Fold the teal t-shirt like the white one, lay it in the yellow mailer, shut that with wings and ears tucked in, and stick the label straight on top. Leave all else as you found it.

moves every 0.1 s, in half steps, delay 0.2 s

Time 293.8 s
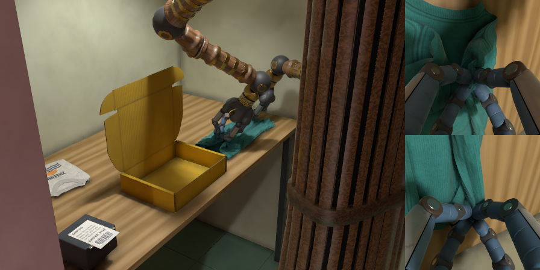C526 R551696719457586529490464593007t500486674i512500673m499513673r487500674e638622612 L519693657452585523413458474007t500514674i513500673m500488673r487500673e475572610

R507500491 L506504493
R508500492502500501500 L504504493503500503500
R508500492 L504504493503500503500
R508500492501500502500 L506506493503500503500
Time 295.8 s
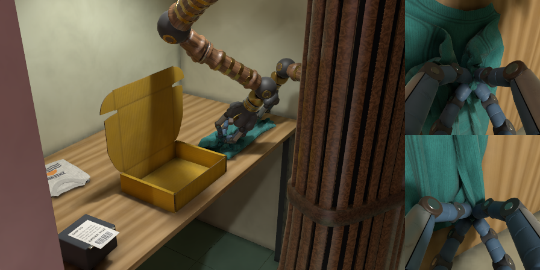C526 R554696717455584531491461592015t500481676i516500675m500516675r484500675e636623604 L522695655449582526415456472016t500519676i517500675m500484675r483500675e479575610

Rt500495501i507500501m500508501r492500501 L499496498t500505501i507500501m500493501r493500501
Rt500498500m500503500
L501498498
hold
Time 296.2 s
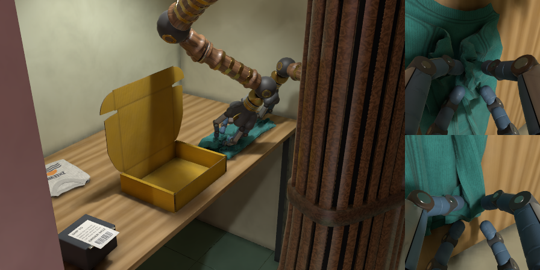C526 R554695717455584531491461592044t500469679i532500679m500532679r468500678e635624604 L522695655449582526415456472044t500532679i531500679m500468679r468500679e478575610

Rr501500500
R501496498 L501498498
R501492498499500498500 L503492497499500498500
R501486496497500495500 L503484497497502495500
R501482496496500493500 L503478497498502493500e482480503
R501478496496500493500 L505476497496500493500
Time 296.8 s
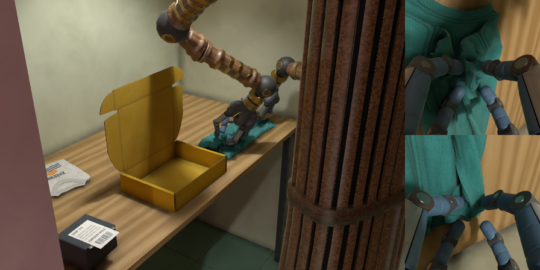C526 R554694717456585530490463592044t500469679i532500679m500532679r469500678e636623605 L522693655451583525414457473044t500532679i532500679m500468679r468500679e477574610

R501476496494500492500e517494536 L505474497494500490500
R502476494492500490500e519492538 L505474497495500488500
R504474495492500490500e516492540 L502472499495500488500
R500472494492500490500e514492541 L502470501493500488500
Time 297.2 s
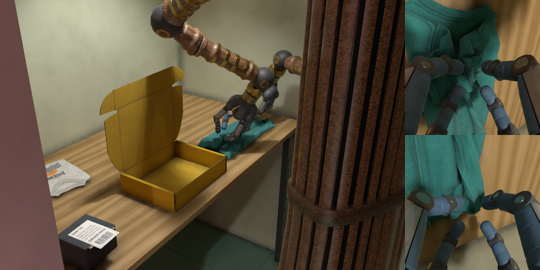C526 R555690716462589526488467594044t500468679i532500679m500532679r469500678e638623610 L523688655457587523411462475045t500532679i532500679m500468679r468500679e472569610

R500472492492500490500e513490543 L501468502493500488500
R499474489492500490500 L499466504493500488500
R499472489492500490500 L497464503493502488500
R497470487491500487500 L496464507493502488500
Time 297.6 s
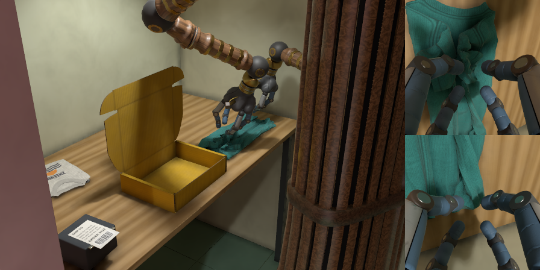C526 R555684715469593521486473595044t500468679i532500679m500532679r469500678e640621616 L524681655465592518408469477045t500532679i532500679m500468679r468500679e465564608

R497468487491500487500 L493462511494500486500
R496470484491500487500 L491464510494500486500
R496472484491500489500 L489464509494500486500
R496474484492500490500 L491466510494500486500
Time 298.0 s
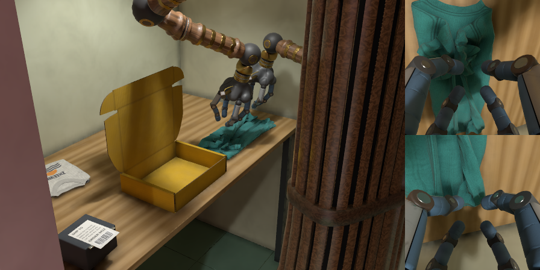C526 R555679712477596516484480597044t500468679i532500679m500532679r469500678e641619622 L523675657473595514405477479045t500532679i532500679m500468679r468500679e460560607

R497476482492500490500 L489468511493500488500e475472491
R497478482491498487500 L487472511493502488500
R499482481491498487500 L487476509493502488500
R501482482492500490500 L485478508493500488500
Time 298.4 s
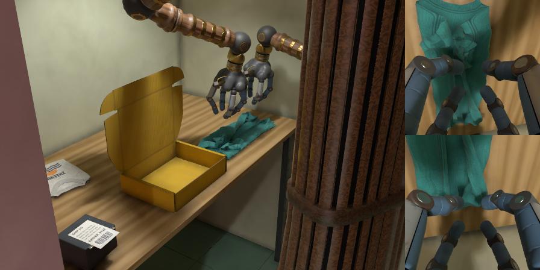C526 R554673708487599510483488598044t500468679i532500679m500532679r469500678e640616631 L521667660484598509403486481045t500532679i532500679m500468679r468500679e453553603

R501484480492500490500 L483480508493500488500
R503486480492500490500 L483482510495500488500
R501488480494500492500 L483484510496500491500
R501490480494500492500 L482486512496500491500
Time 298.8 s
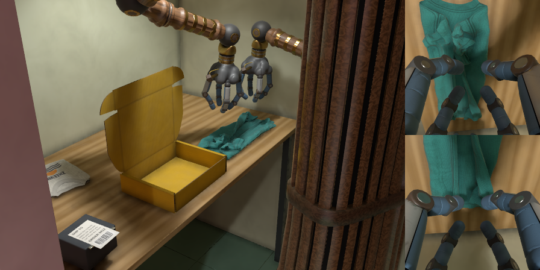C526 R554670704495600504482495598044t500468679i532500679m500532679r469500678e638614636 L518663662493600504402494481045t500532679i532500679m500468679r468500679e448550600

R503490482496500493500 L485488510496500493500
R502492486495500495500e497490520 L486492506496500493500
R502496492e499492518 L491494504
hold
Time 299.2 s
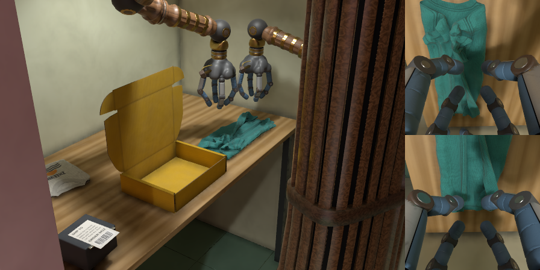C526 R554668701499600501482499598044t500468679i532500679m500532679r469500678e637613638 L514661664499600500402500481045t500532679i532500679m500468679r468500679e446549597

hold
hold
R492500506
R485504517
R479508525
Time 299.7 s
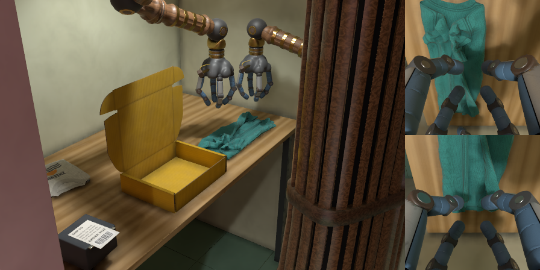C526 R554668701500600500482500598044t500468679i532500679m500532679r469500678e637613639 L514661665500600500402500481045t500532679i532500679m500468679r468500679e446549597

R476510529
R473512530
R474514532
R474518532
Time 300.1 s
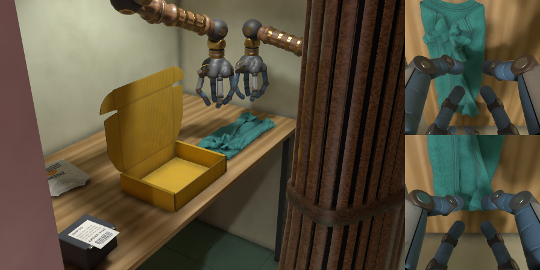C526 R549670707500600500482500598044t500468679i532500679m500532679r469500678e633609646 L514661665500600500402500481045t500532679i532500679m500468679r468500679e446549597

R473522530
R475524530
R477526531
R476530529
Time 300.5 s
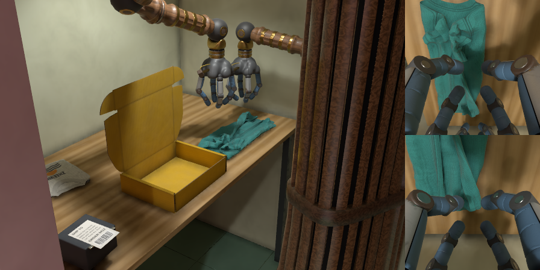C526 R544675713500600499482501598044t500468679i532500679m500532679r469500678e629605652 L514661665500600500402500481045t500532679i532500679m500468679r468500679e446549597

R477532529
R480536526e463470529
R484536520
R490534512
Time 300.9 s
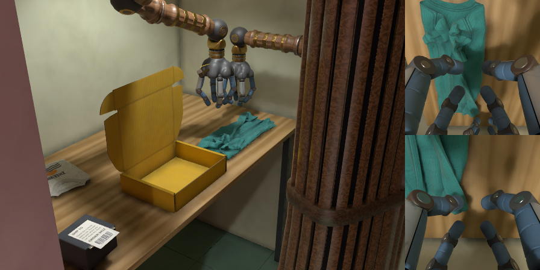C526 R538683721500600499482501598044t500468679i532500679m500532679r469500678e620598659 L514661665500600500402500481045t500532679i532500679m500468679r468500679e446549597

R495534505
R500530500
R502524499
R502514499
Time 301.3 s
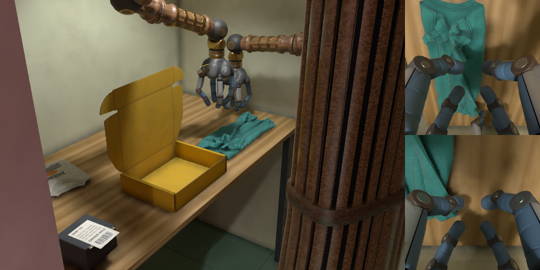C526 R535691724500600499482501598044t500468679i532500679m500532679r469500678e615596660 L514661665500600500402500481045t500532679i532500679m500468679r468500679e445549597

hold
hold
hold
R508498494
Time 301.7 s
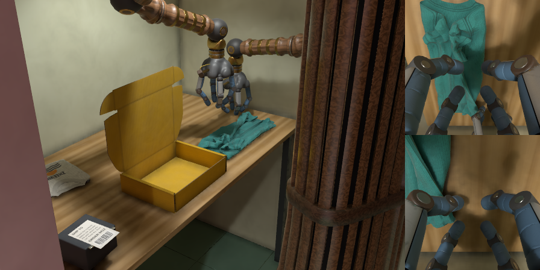C526 R535694724500600500482500598044t500468679i532500679m500532679r469500678e615596660 L514661665500600500402500481045t500532679i532500679m500468679r468500679e446549597

R513500491
R515502490
R516500488
R518500486
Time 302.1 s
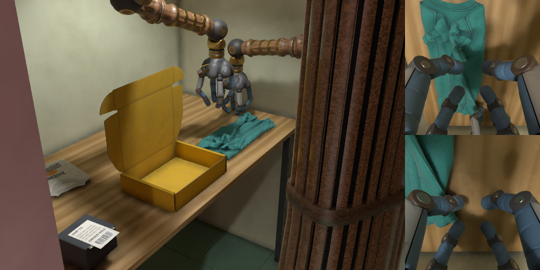C526 R537694723500600500482500598044t500468679i532500679m500532679r469500678e617598658 L514661665500600500402500481045t500532679i532500679m500468679r468500679e446549597

R520502487
R523504485
R521502483
R523502484
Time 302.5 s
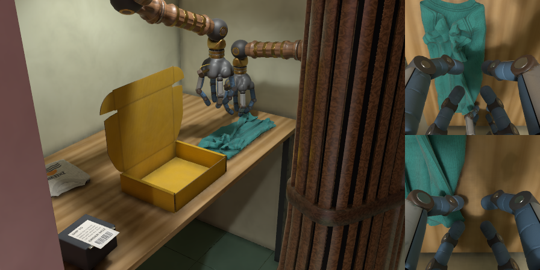C526 R541695720500600500482500598044t500468679i532500679m500532679r469500678e620600656 L514661665500600500402500481045t500532679i532500679m500468679r468500679e446549597

R523504484
R523504485501498498500
R521506483
R521504485
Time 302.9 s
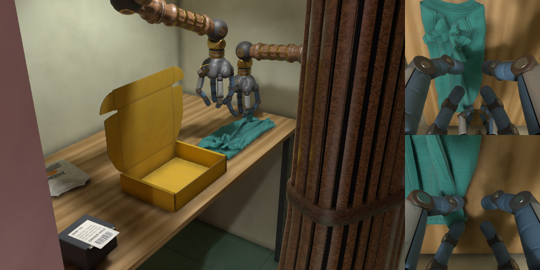C526 R546696717500600500481500598044t500468679i532500679m500532679r469500678e626605651 L514661665500600500402500481045t500532679i532500679m500468679r468500679e446549597

R518504486
R518502486e511502497
R518502488e511502499
R515502490
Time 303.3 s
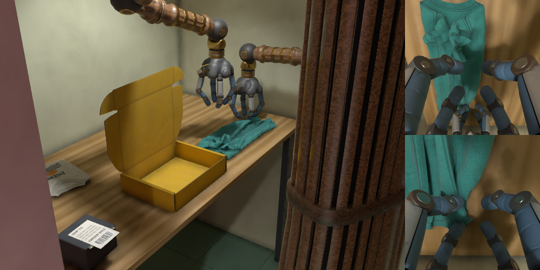C526 R549697714500600500481500598044t500469679i532500679m500532679r469500678e628607648 L514661665500600500402500481045t500532679i532500679m500468679r468500679e446549597

R511504491
R508502494
hold
hold
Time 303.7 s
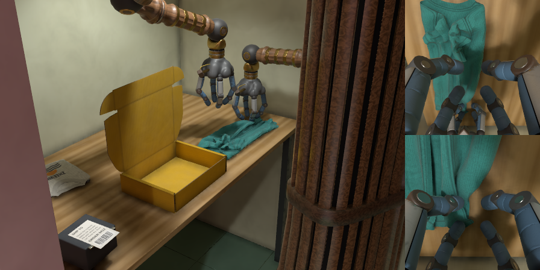C526 R552698713500600500481500598044t500469679i532500679m500532679r469500678e631608646 L514661665500600500402500481045t500532679i532500679m500468679r468500679e446549597

hold
R503486497r499500501
R505474495
R506466493
R507464491
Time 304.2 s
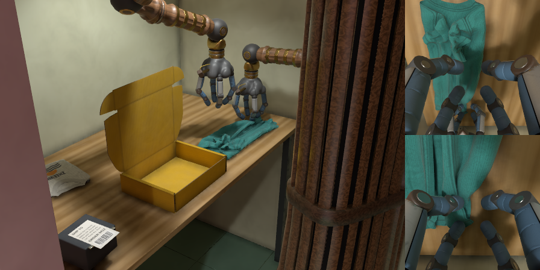C526 R552696713500600500481500598044t500469679i532500679m500532679r468500679e631609646 L514661665500600500402500481045t500532679i532500679m500468679r468500679e446549597

R508462488
R508462486
R507462481500502500500
R506460477
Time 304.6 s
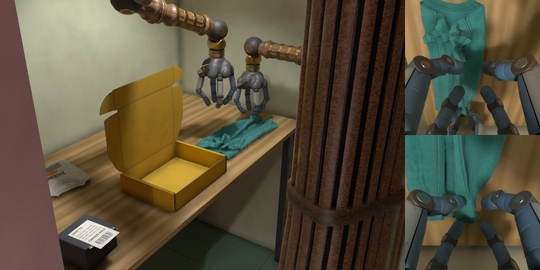C526 R554687710500600500481500598044t500469679i532500679m500532679r468500679e634611643 L514661665500600500402500481045t500532679i532500679m500468679r468500679e446549597

R506460472
R505462468e508502494
R502466463
R500470463
